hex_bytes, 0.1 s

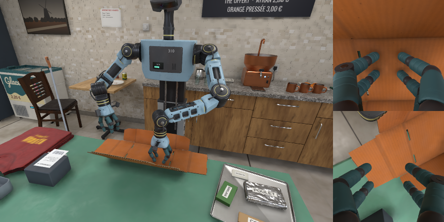R -293 470 797, 19 97 -14, 77 -24 -59, 56, tips 19 -36 131, 19 36 131, -19 36 131, -19 -36 131. L -22 566 680, 0 100 0, -96 0 27, 30, tips 19 23 131, 19 -23 131, -19 -24 131, -19 24 131. Base. Camera 1364, 1 41 91, 100 -2 0

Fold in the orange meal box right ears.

74B8438737F0840A087FC800800800800800800800800800800800800801804801800800800BA4800800800800800800800800800800800800800800800
